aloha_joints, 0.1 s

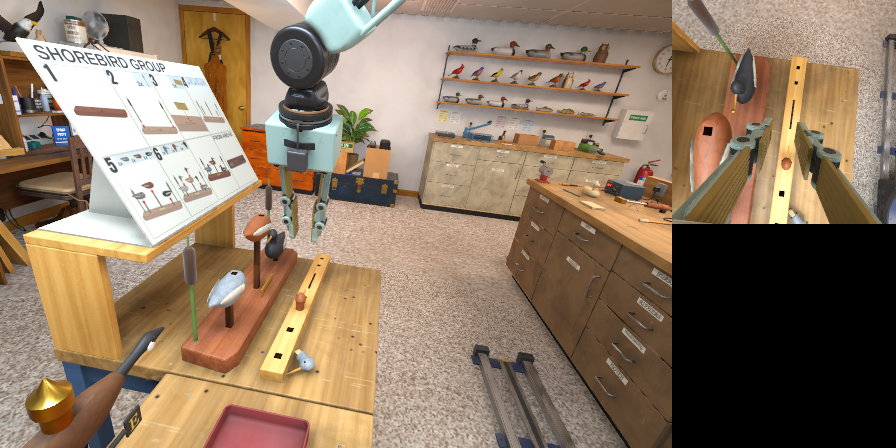R joints 20 54 74 -21 46 84, 933 -423 979, 3 -29 -96, -100 -1 -3, 35. Torso joints 186. Camera 780 215 1254, 12 -92 -37, -98 -17 9
[0.349, 0.946, 1.292, -0.372, 0.807, 1.462, 0.20, 0.186]

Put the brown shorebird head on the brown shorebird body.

[0.302, 0.931, 1.402, -0.457, 0.765, 1.593, 0.20, 0.186]
